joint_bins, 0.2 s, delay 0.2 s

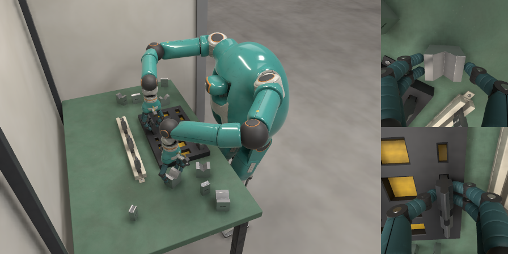R joints 89 39 -72 95 86 -88 75, 456 -43 69, 2 1 -100, 100 0 2, 17, tips 0 -17 145, 12 17 147, -12 17 146. L joints 84 70 -79 102 -88 78 80, 467 274 53, 0 1 -100, 86 51 1, 62, tips 0 40 145, 12 -40 147, -12 -40 147. Torso joints 480. Base. Camera 689 1041 926, -29 -73 -62, -93 37 -1

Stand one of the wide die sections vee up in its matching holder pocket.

127 128 128 128 128 128 128 6 128 128 128 128 127 127 128 128 128 128 128 128 128 128 128 128 132 128 128 128 128 128 128 128 128 128 128 128 128 128
